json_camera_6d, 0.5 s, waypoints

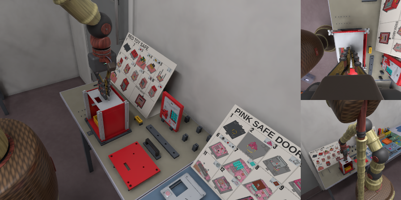R -184 -28 837, -7 77 63, 81 -32 48, 3. Base. Camera 1514, 7 -77 -63
{"arm": {"position": [-0.184, -0.028, 0.837], "rotation": [-0.578, -0.548, 0.605, 0.813, -0.323, 0.483], "gripper": 0.003}, "base": [0.000, 0.000, 0.000]}

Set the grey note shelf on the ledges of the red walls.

{"arm": {"position": [-0.186, -0.012, 0.849], "rotation": [-0.577, -0.549, 0.605, 0.814, -0.323, 0.483], "gripper": 0.000}, "base": [0.000, 0.000, 0.000]}
